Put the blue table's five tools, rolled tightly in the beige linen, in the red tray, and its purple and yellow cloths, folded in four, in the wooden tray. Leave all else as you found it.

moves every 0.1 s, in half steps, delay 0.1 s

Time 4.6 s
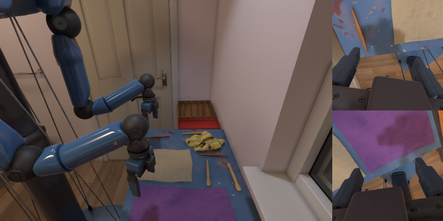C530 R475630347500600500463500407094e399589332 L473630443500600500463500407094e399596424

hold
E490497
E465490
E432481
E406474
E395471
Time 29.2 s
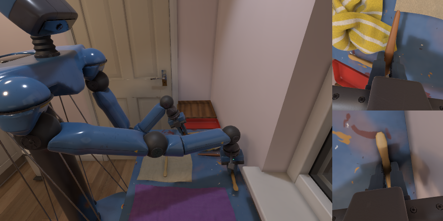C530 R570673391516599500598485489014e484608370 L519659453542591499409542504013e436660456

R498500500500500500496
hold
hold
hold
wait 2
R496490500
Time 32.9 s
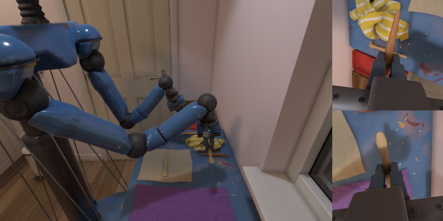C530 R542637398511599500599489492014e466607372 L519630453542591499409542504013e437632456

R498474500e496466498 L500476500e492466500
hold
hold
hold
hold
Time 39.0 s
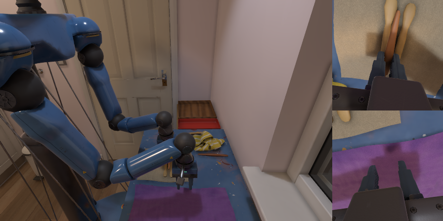C530 R511661364500600501600500495040e436626353 L496665409505600500400505506013e426630446

L492510490500500508500
L496508492500500508500
L498504496
hold
hold
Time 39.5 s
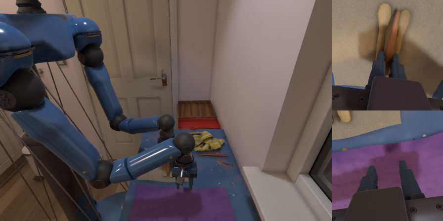C530 R511661365500600500600500495041e436626354 L495667407500600500400500506013e427629445

hold
L500506500
R500500500 L500512500
L500512500
L500508500500500500510
L500504500500500500508
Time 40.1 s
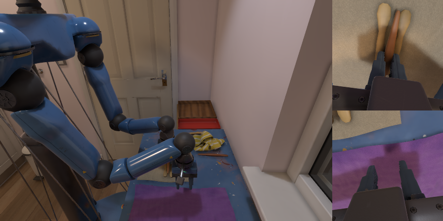C530 R511661365500600500600500495041e436626354 L495669407500600500400500506013e427629445

hold
hold
hold
hold
hold
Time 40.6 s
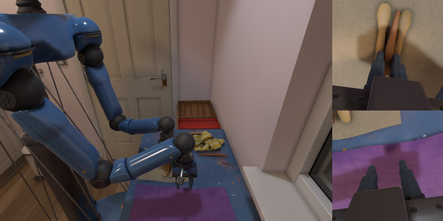C530 R511661365500600500600500495041e436626354 L495669407500600500400500506021e427629445

hold
hold
hold
hold
hold
L502484500500498498500
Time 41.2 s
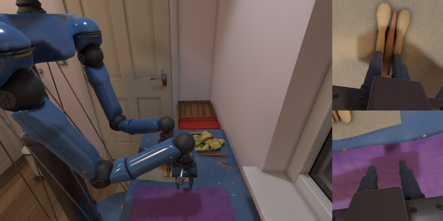C530 R511661365500600500600500495041e436626354 L495669407500600500400500506021e427629445

L504470502500494496500
L506472502500494494500
L508478502500492494500
L512488503500482496500
L516494505500470498500
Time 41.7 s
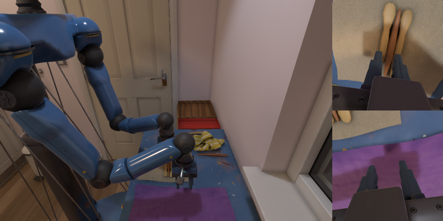C530 R511661365500600500600500495041e436626354 L497663408505600500400505499021e428629445

L522498509500466500500
L532498511498466502500
L540498510498468502500
L545498512500468502503
L551498514500466500500
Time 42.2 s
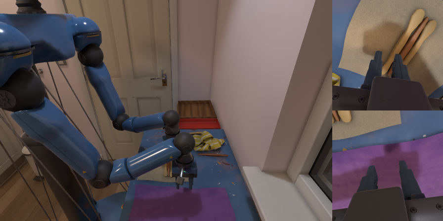C530 R511661365500600500600500495041e436626354 L507663411503600501407503464021e435627443

L555498514498466500500
L559498515498468500500
L561498517500468500500
L563498517500466500500
L563498515500466500500
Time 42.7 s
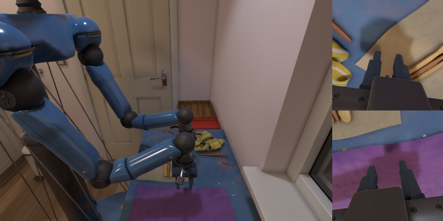C530 R511661365500600500600500495041e436626354 L522662415503600501421502439024e449621441

L563498515500468500500
L563498515500468500500
L561498513498468500503
L557498514498466500500
L551498514500466500500
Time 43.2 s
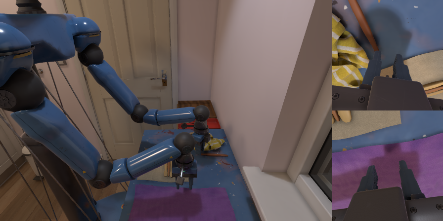C530 R511661365500600500600500495041e436626354 L539662419501600500445501417024e463611441

L547496512500468500500
L540498508498468500500
L534498507498468500500
L528498505500466500500
L520500503500468500500
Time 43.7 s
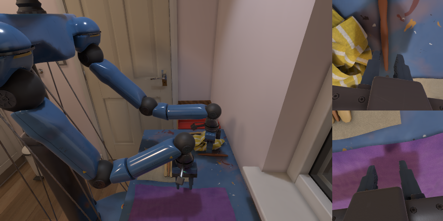C530 R511661365500600500600500495041e436626354 L551662421500600500474500403027e474601440

L512504501500480500500
L508510500500490500500
L506516500500494500500
L502520500500496500500
L500514500
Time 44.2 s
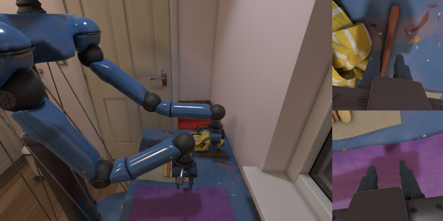C530 R511661365500600500600500495041e436626354 L554665422499600500489500401027e477598440

hold
hold
hold
L500512500
L502524498
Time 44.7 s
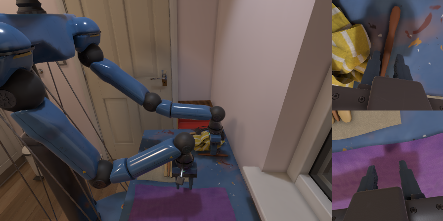C530 R511661365500600500600500495041e436626354 L554667422500600500489500401027e477598440

L500526498
L500520500
L498514500
L500508500
hold
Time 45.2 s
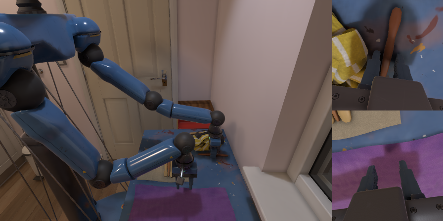C530 R511661365500600500600500495041e436626354 L554673421500600500489500401027e478596439

hold
L500500500500500500496
hold
L500498500500500500496
hold
hold
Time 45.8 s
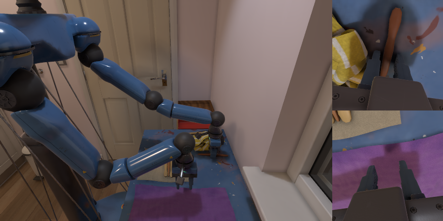C530 R511661365500600500600500495041e436626354 L554673421500600500489500401024e478595439

L498500500500500500496
hold
L500500500500500500496
hold
hold
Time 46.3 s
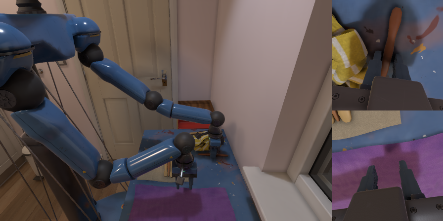C530 R511661365500600500600500495041e436626354 L554673421500600500489500401019e478595439

L500498500500500500496
hold
L498498500500500500496
L498500500
L500500500500500500496
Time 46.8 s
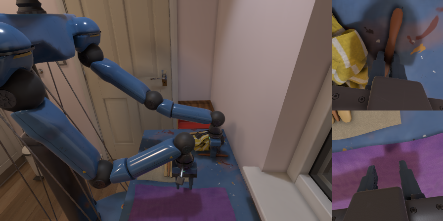C530 R511661365500600500600500495041e436626354 L554673421500600500489500401014e478596439

hold
L500500500500500500496
hold
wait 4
L498486500
L496472500
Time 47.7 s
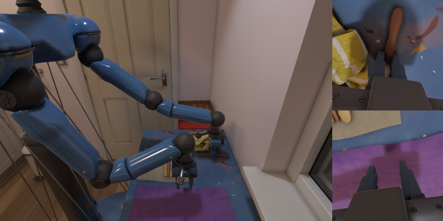C530 R511661365500600500600500495041e436626354 L554672421500600500489500401013e478596440

L496468498
L494472498
L494478498
L492484498500502500500
L488490497500514500500
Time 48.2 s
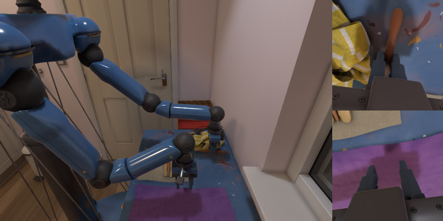C530 R511661365500600500600500495041e436626354 L552665421500600500489500401013e475600440

L484494495500528498500
L476498495502534498500
L470498493502534498500
L464496490502534498500
L458496490502534500500
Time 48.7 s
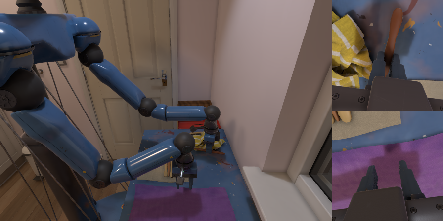C530 R511661365500600500600500495041e436626354 L546664419502600501462501407013e467608440

L451498488502534500500
L449498488502534498500
L445498486500534498500
L443498486500534500500
L441498485502536500500
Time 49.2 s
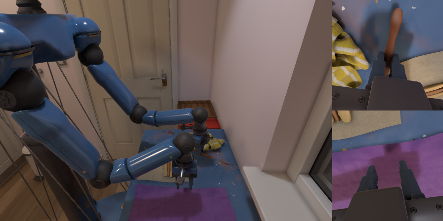C530 R511661365500600500600500495041e436626354 L532663416504600501434503425013e454618441

L441498485502536498500
L441500485502534498500
L441500487502532500500
L443498486502534500500
L447498486502534498500
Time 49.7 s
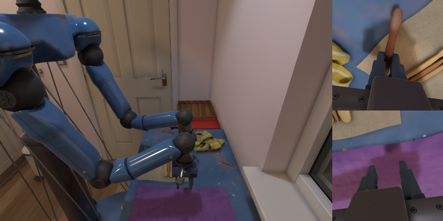C530 R511661365500600500600500495041e436626354 L514663411506600501411506454013e440625442

L449500488502534500500
L454500490500534500500
L460500490500534498500
L466500491502534498500
L472500491502534500500
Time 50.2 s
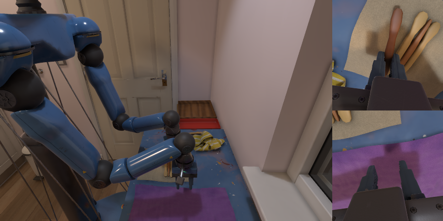C530 R511661365500600500600500495041e436626354 L502663408508600500401508486013e430629444

L478500493502532500500
L484506497500520504500
L486512499500506510500
L488518499501500512500
L492522498500500510500
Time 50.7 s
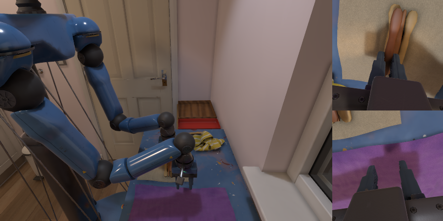C530 R511661365500600500600500495041e436626354 L497664407504600500400504502013e429629445

L496514498500500506500
hold
hold
hold
L500506500
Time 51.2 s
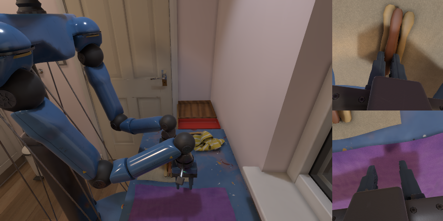C530 R511661365500600500600500495041e436626354 L497667407500600500400500502013e429629444

L500510502
L500510502
L498506500500500500510
L498502500500500500508
hold
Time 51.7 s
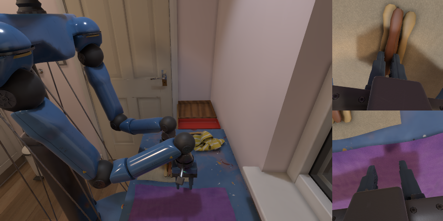C530 R511661365500600500600500495041e436626354 L497669407500600500400500502022e429629445

hold
hold
L500500500
hold
hold
L500484502500496496500
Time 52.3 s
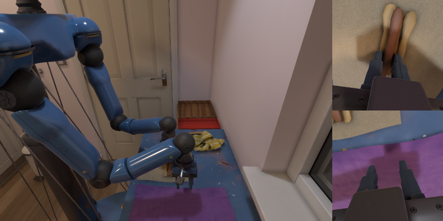C530 R511661365500600500600500495041e436626354 L497669407500600500400500502021e429629445

L502468502500494492500
L502468504500494490500
L502476506500492492500
L504484510498482496500
L507492516498472498503
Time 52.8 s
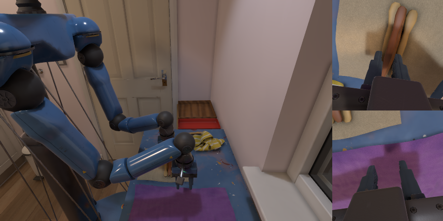C530 R511661365500600500600500495041e436626354 L498662409507600499401507489021e427629445

L509494524498468500500
L511494534498468500500
L516494541498468500500
L518494547498468500500
L522494551498468500500
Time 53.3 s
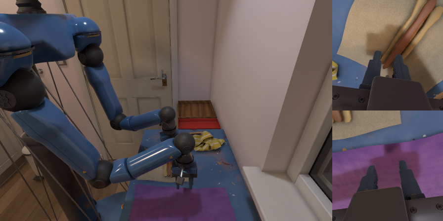C530 R511661365500600500600500495041e436626354 L501661419507600499408506462024e428630448

L524496557498468500503
L527496561498466500500
L529498563498466500500
L529498563500468500500
L529498565500468500500
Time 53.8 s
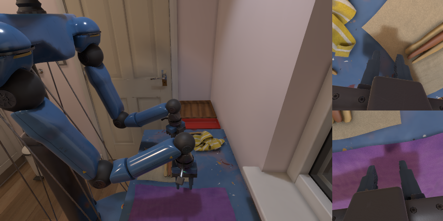C530 R511661365500600500600500495041e436626354 L509660436507600499425505434027e431629451

L531496563498468500500
L533498561498468500503
L533498559498468500500
L530498555498468500505
L528498549498468500500
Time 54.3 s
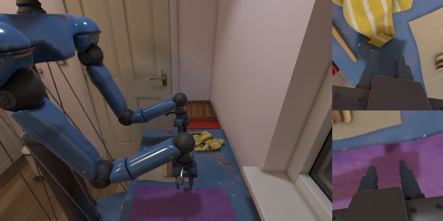C530 R511661365500600500600500495041e436626354 L518660453506600499449502414032e438627455

L530500545500468500500
L530502539500470500500
L528504535500472502500
L527508533500474504500
L529512531500476504500
